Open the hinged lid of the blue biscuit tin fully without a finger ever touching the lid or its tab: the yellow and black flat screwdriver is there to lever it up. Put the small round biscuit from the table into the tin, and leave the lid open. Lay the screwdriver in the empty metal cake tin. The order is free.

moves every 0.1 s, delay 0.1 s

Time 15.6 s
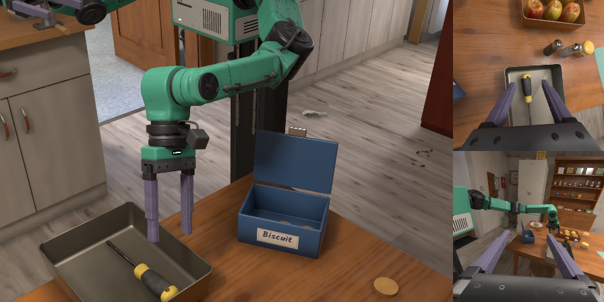C531 R414574511587510451451500413080e401593599 L478632402502590456429470437057e528583480

L549473506504500496500
L555484506504500496500
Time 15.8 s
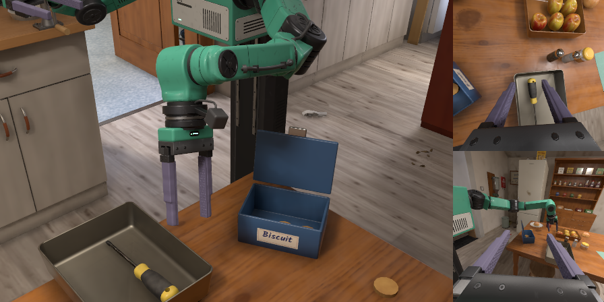C531 R414574511587510451451500413080e401593599 L487625403504590458428474436057e533580480

L558494506504500496500
L558502506503500497500
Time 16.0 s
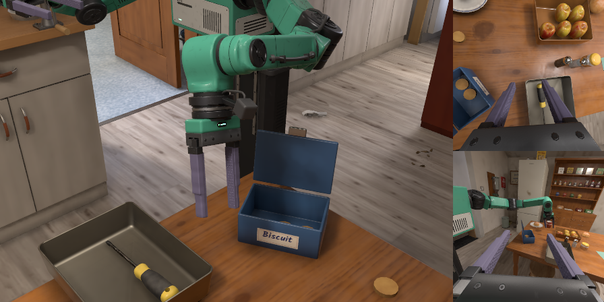C531 R414573511587510451451500413080e401593599 L499622404507591460427477435057e541578481

L557508506503500497500
L556513506503500497500
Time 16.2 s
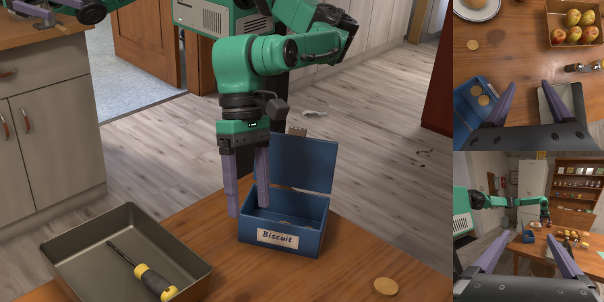C531 R414574511587510451451500413080e401593599 L512623405509592462427480435057e549577484

L555516506503500497500
L554518506503500497500
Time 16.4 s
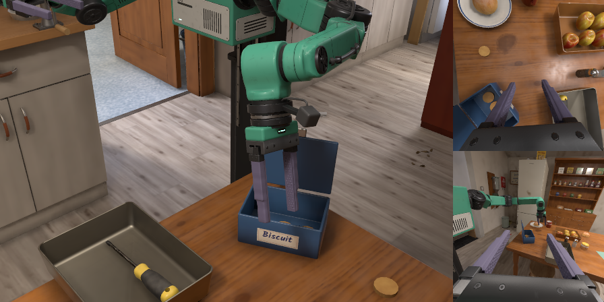C531 R414573511587510451451500413080e401593599 L523627406511593464426483435057e556574487

L553520506503500496500
L553521505503500496500
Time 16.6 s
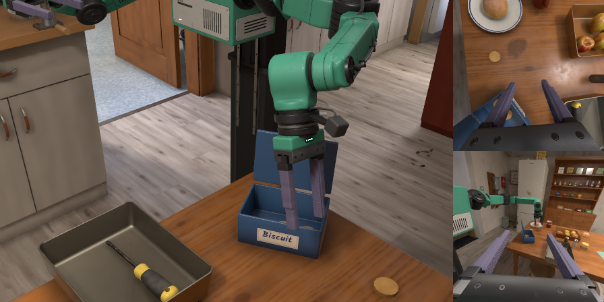C531 R414573511587510451451500413080e401593599 L535631406513593466426486435057e561571490

L552523506503500497500
L552524506504500496500
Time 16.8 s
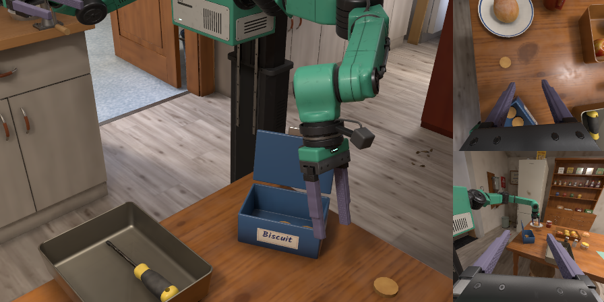C531 R414573511587510451451500413080e401593599 L546636407516593468425490434057e564568492

L547521506504501495500
L537517505504501495500
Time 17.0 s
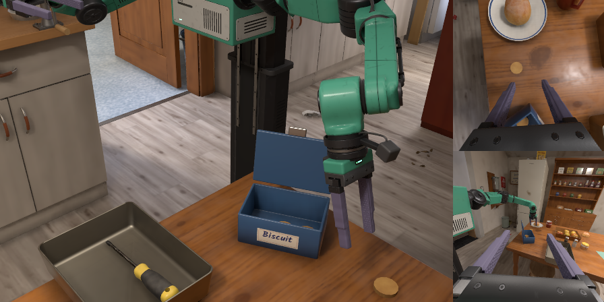C531 R414573511586510451451500413080e401593599 L557642408518594471425494434057e565567493

L525511504503500496500
hold
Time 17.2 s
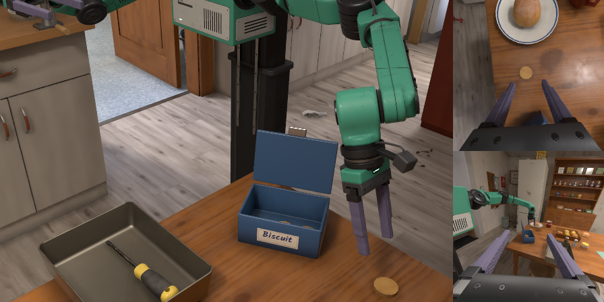C531 R414573511586510451451500413080e401593599 L565645409521594474424499435057e565568493

L503500502
hold
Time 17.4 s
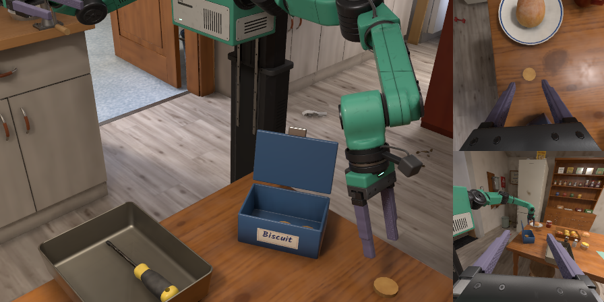C531 R414574511586510451451500413080e401593599 L566646409522594474424500435057e565568493

hold
L503511498
L505524494
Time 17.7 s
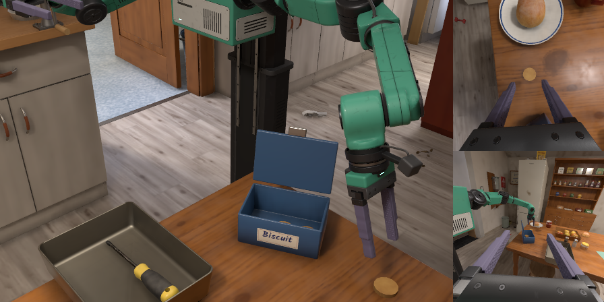C531 R414574511586510451451500413080e401593599 L566646409522594474424500434057e565568493

L507531492
L508530492
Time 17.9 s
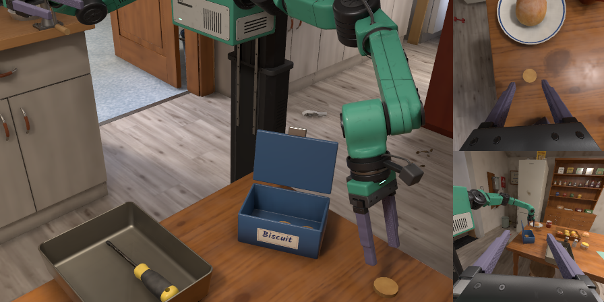C531 R414573511586510451451500413080e401593599 L567651408522594474425500434057e563572491

L506523494
L503515497
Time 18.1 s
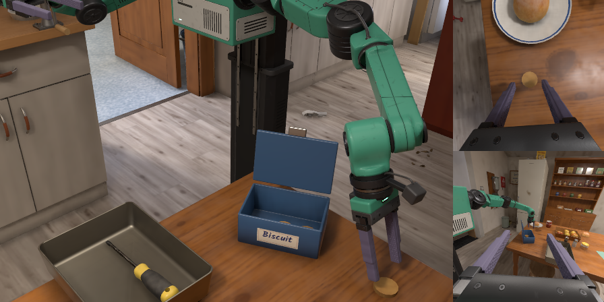C531 R414574511586510451451500413080e401593599 L569658406522594475424500434057e560578489

L503510498
L502509499
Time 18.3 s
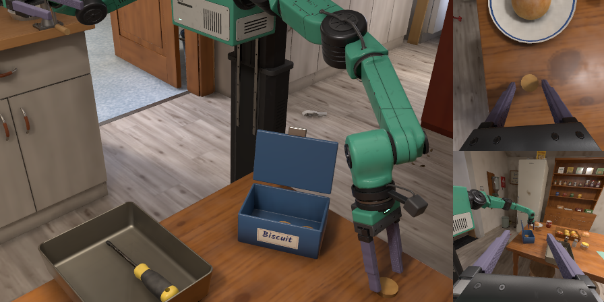C531 R414574511586510451451500413080e401593599 L570662405522594475424500434057e557581488

L501505500
hold
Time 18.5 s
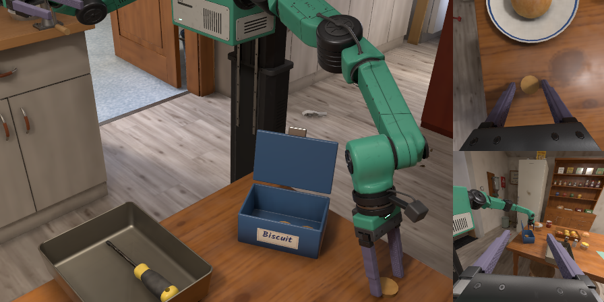C531 R414573511586510451451500413080e401593599 L570664404522594474424500434057e555583488

hold
hold
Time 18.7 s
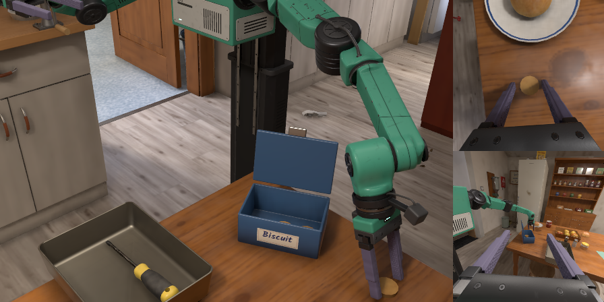C531 R414574511586510451451500413080e401593599 L570665404522594474424500434057e554584488

L500498501500500500497
hold
L500499502
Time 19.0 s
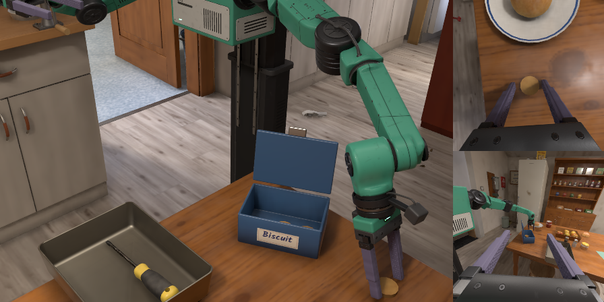C531 R414573511586510451451500413080e401593599 L570665404522594474424500434055e554584487

L500499502500500500497
hold
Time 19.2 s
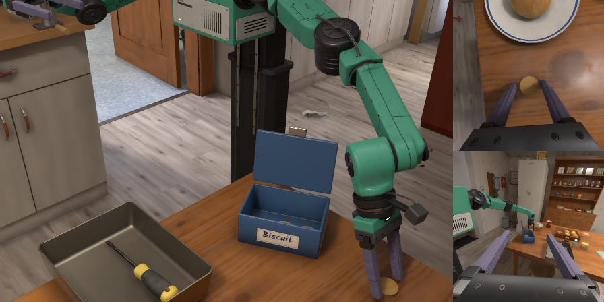C531 R414574511586510451451500413080e401593599 L570665404522594474424500434054e554584487

L500499502500500500497
hold
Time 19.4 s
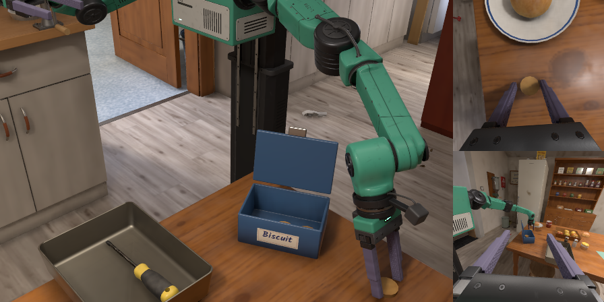C531 R414573511586510451451500413080e401593599 L570665404522594475424500434051e554584487

L500499502499500500497
hold
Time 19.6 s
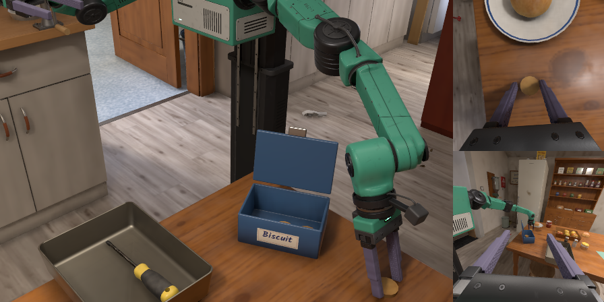C531 R414574511587510451451500413080e401593599 L570665404522594475424500434048e554584487

L500498501500500500497
hold
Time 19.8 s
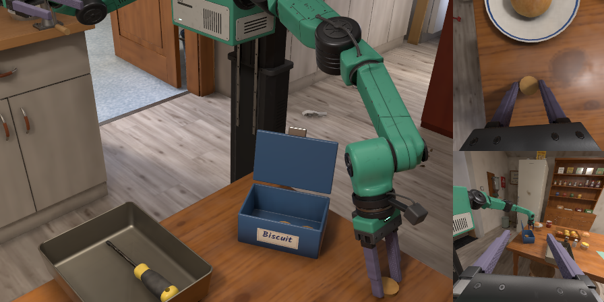C531 R414574511587510451451500413080e401593599 L570665404522594474424500434045e555584488

L500498502500500500497
L500499502
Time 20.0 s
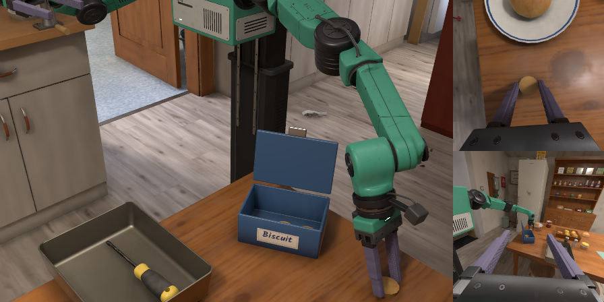C531 R414573511586510451451500413080e401593599 L570665404522594474424500434042e554584487

hold
hold
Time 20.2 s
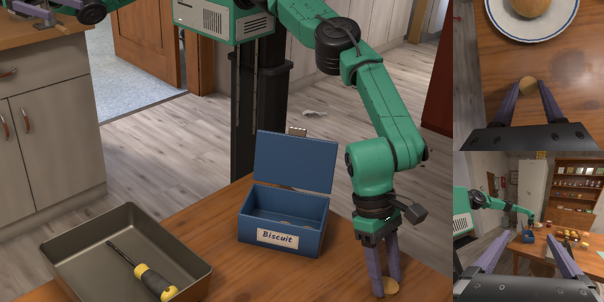C531 R414574511586510451451500413080e401593599 L570665404522594474424500434041e554584487

hold
L498484504500498500500
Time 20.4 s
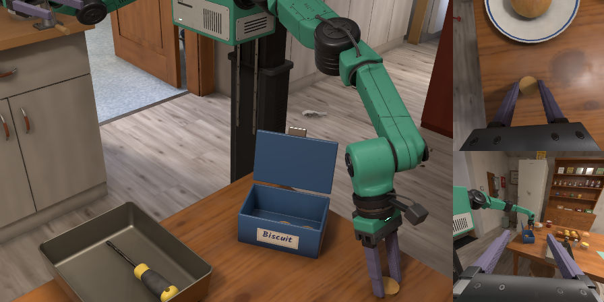C531 R414574511586510451451500413080e401593599 L570665404522594474424500434041e554584487

L496469506500496500500
L493460511501491501500
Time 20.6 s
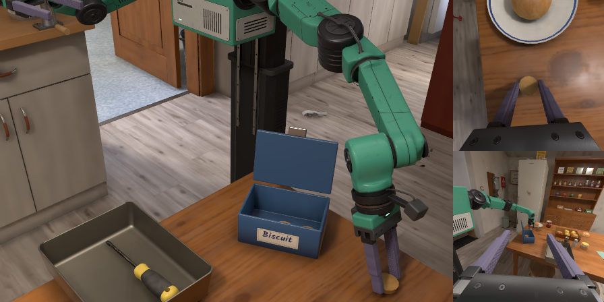C531 R414574511587510451451500413080e401593599 L570661404523594475426500433041e556582488

L489459516502486502500
L485463520502483502500
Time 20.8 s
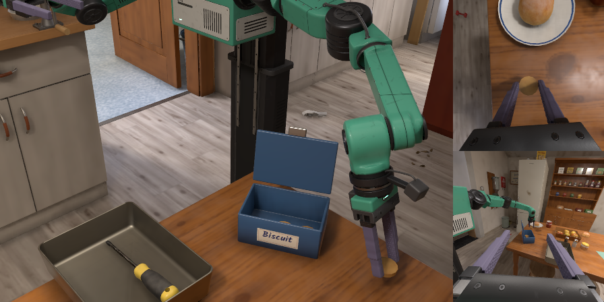C531 R414573511587510451451500413080e401593599 L568652407524594477431500428041e559577489

L481471523502481502500
L478478526502481503500
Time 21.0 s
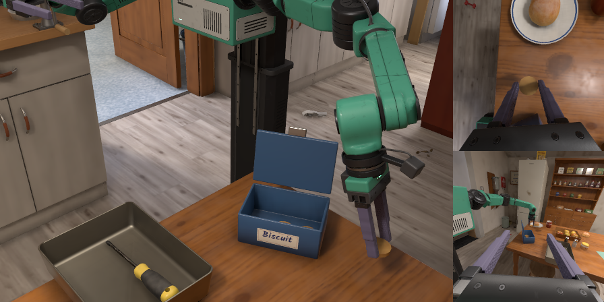C531 R414574511587510451451500413080e401593599 L564645411525595481441500419041e562572491

L475482528502481503500
L474485530502481503500
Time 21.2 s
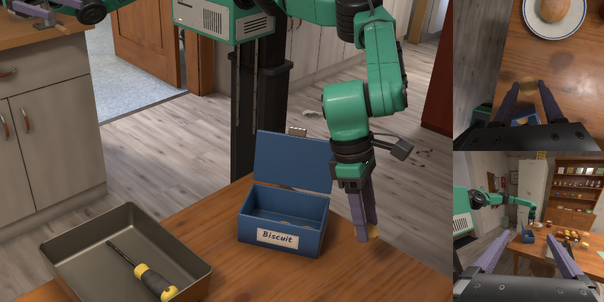C531 R414574511587510451451500413080e401593599 L560641416526596486453500412041e564569492

L473489530501481503500
L474492529501481503500
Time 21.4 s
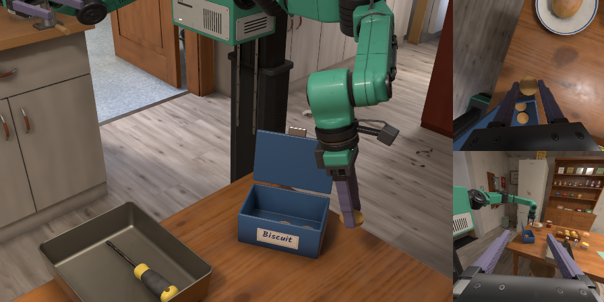C531 R414574511587510451451500413080e401593599 L554638422526596490465499406041e565567493

L475494528502481503500
L476496526502481503500
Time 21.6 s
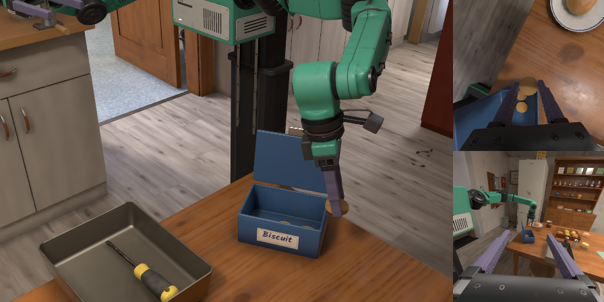C531 R414574511587510451451500413080e401593599 L548637428525597494479499402041e567565494

L478497524501481503500e501503500
L482498520500481503500e501505500
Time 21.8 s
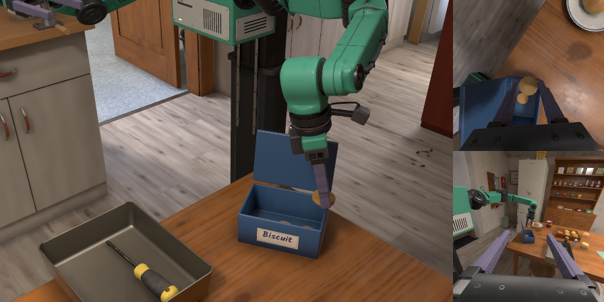C531 R414574511587510451451500413080e401593599 L543637433524597498492500400041e567565495

L487498515500482503500e500503500
L491499510501485503500
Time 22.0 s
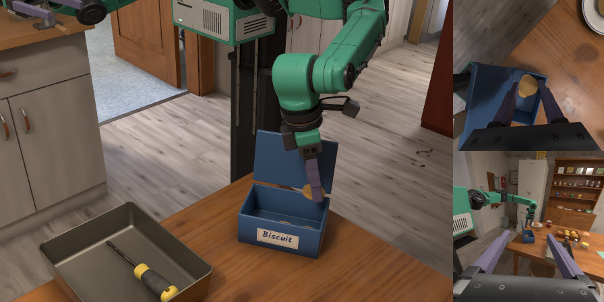C531 R414574511587510451451500413080e401594599 L540636436522598500506499400041e567565495

L495499507501488502500
hold
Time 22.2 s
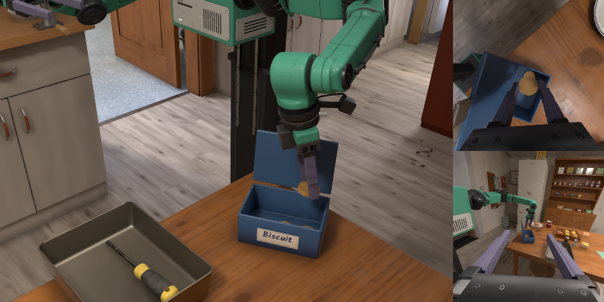C531 R414573511587510451451500413080e401593599 L538636438520598503517500401041e567565495

L499499502500498501500
hold
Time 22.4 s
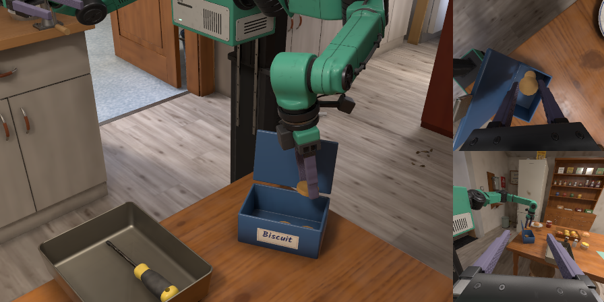C531 R414574511586510451451500413080e401593599 L538636438519598504520500402041e567566495

hold
L501510501
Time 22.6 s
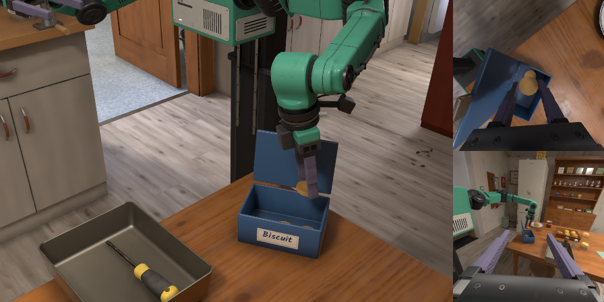C531 R414574511587510451451500413080e401594599 L538636438519598504521500402041e567566495

L502522502
L502531502
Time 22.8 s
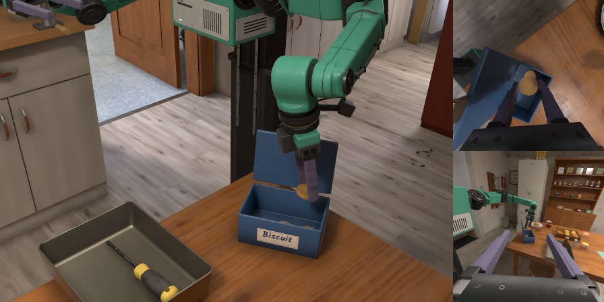C531 R414573511586510451451500413080e401593599 L538640438519598504521500402041e567566495

L502534501
L502531501
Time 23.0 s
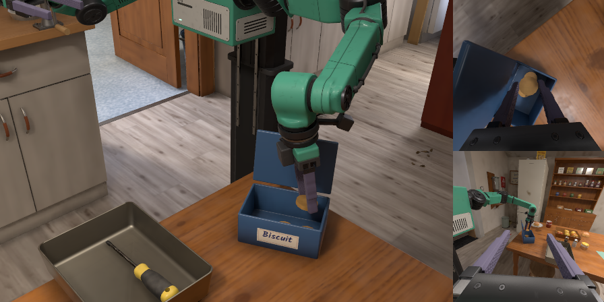C531 R414574511586510451451500413080e401594599 L538647438519598505521501402041e566567494

L502524502
L502517502
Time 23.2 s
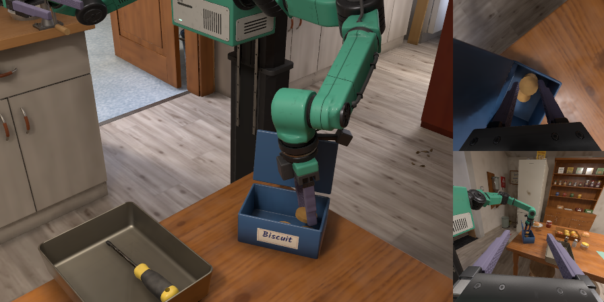C531 R414574511586510451451500413080e401594599 L539654438519598505521501402041e565569493

L500512502
L500509501
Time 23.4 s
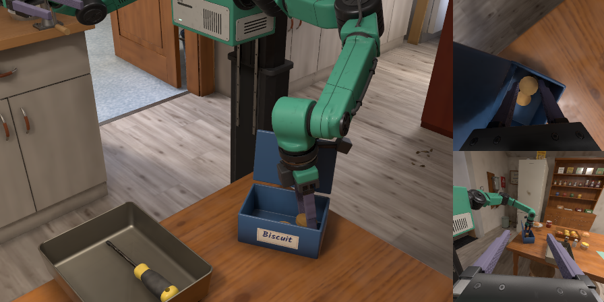C531 R414573511586510451451500413080e401593599 L539657439519598505520501402041e564570492

L501507501
L500504501
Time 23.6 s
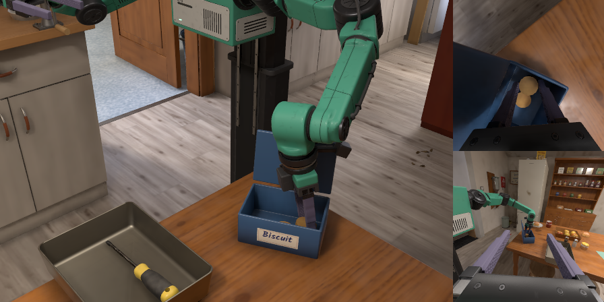C531 R414574511586510451451500413080e401594599 L539659439519598504521501402041e564571492

hold
hold
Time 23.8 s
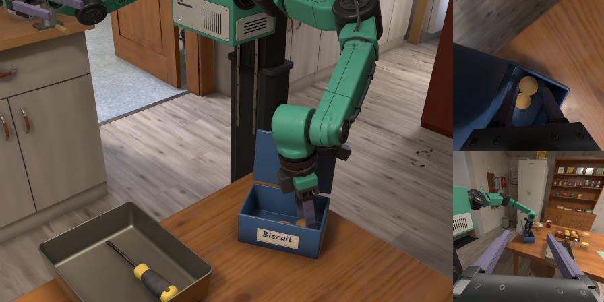C531 R414574511586510451451500413080e401594599 L539660439519598504520500402041e564572492

hold
L501499502500500500508
hold
L500499501
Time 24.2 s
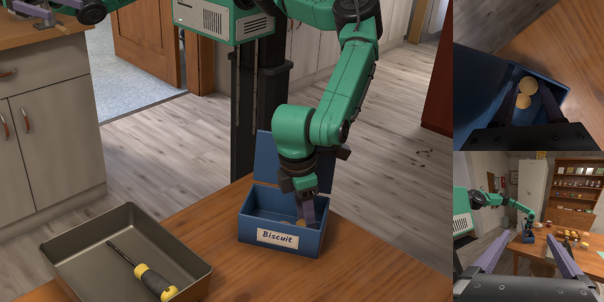C531 R414574511586510451451500413080e401594599 L539660439519598504520500402041e564572492

hold
L499491501
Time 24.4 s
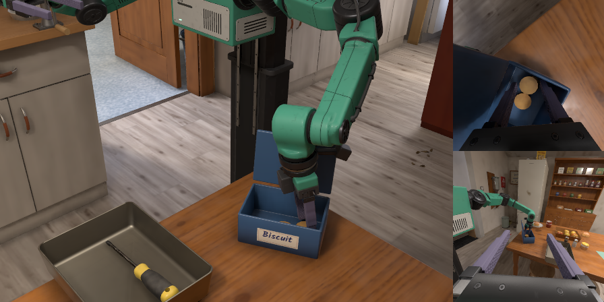C531 R414574511586510451451500413080e401594599 L539660439519598504520501402049e564572492

L499478501
L498466501
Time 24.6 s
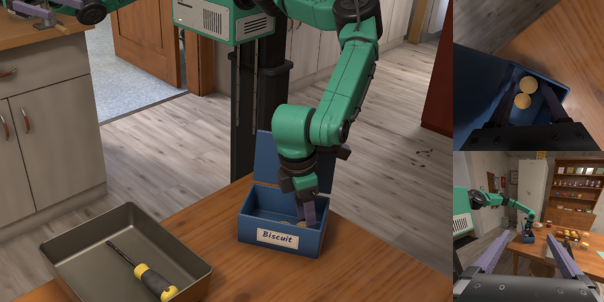C531 R414574511586510451451500413080e401594599 L539659439519598504520501402049e564571492

L498458501
L498453501
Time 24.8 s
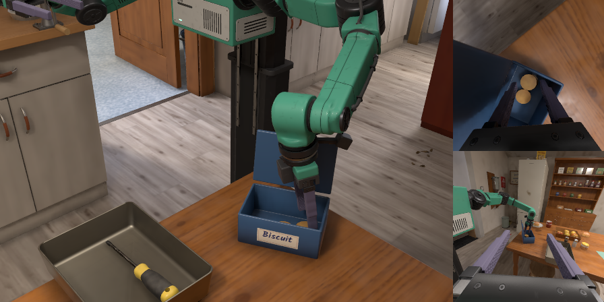C531 R414574511587510451451500413080e401594599 L539652438518598504520500402049e565569493

L498449501
L498447501
